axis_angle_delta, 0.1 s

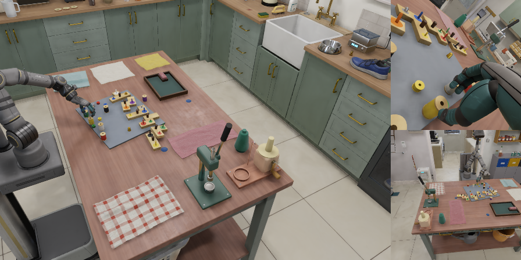R 376 118 72, 13 -16 -98, 60 -77 21, 37, tips 13 15 104, 20 64 105, 5 64 105. Base. Camera 222 -1269 1084, 39 65 -65, 87 -48 4

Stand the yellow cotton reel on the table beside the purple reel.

position: 0.1 -0.1 -0.3; gripper: 3.7; thumb: 0.0 0.0 0.0; index: 0.0 -0.1 0.0; middle: 0.0 0.0 0.0
base: 0.0 0.0 0.0
